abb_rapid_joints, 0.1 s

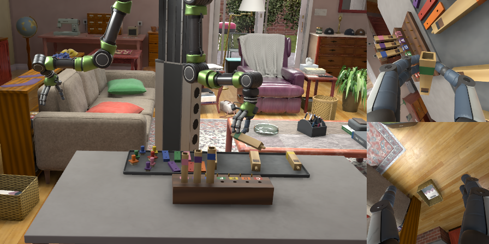R joints 55 13 78 -35 -112 -62, 275 -599 114, 0 0 -100, 100 0 0, 126, tips 0 -75 146, 12 74 147, -12 74 147. L joints 74 -4 104 3 -96 -81, 282 560 163, 69 -4 -73, -72 13 -68, 24, tips 0 20 144, 12 -21 146, -12 -21 146. Torso joints 786. Base. Camera 1790 1198 722, -81 -49 -31, -53 85 3
T_ROB_R: MoveAbsJ [55.0,12.6,78.3,-34.7,-112.4,-62.4], vmax, fine, tool0;
T_ROB_R: g_MoveTo 126.1;
T_ROB_R: Set_thumb [0.0,-74.8,145.6];
T_ROB_R: Set_index [11.5,73.6,146.7];
T_ROB_R: Set_middle [-11.5,73.6,146.7];
T_ROB_L: MoveAbsJ [73.8,-4.4,104.4,2.7,-95.7,-80.6], vmax, fine, tool0;
T_ROB_L: g_MoveTo 24.1;
T_ROB_L: Set_thumb [0.0,19.9,144.3];
T_ROB_L: Set_index [11.5,-21.4,146.1];
T_ROB_L: Set_middle [-11.5,-21.4,146.2];
Set_torso [786.3];
Set_base [0.0,0.0,0.0];

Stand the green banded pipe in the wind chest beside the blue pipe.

T_ROB_L: MoveAbsJ [74.4,-0.3,98.8,21.6,-101.0,-59.2], vmax, fine, tool0;
T_ROB_L: g_MoveTo 9.5;
T_ROB_L: Set_thumb [0.0,1.4,136.6];
T_ROB_L: Set_index [11.5,-4.5,140.4];
T_ROB_L: Set_middle [-11.5,-5.5,141.0];
Set_base [0.0,-0.1,0.0];
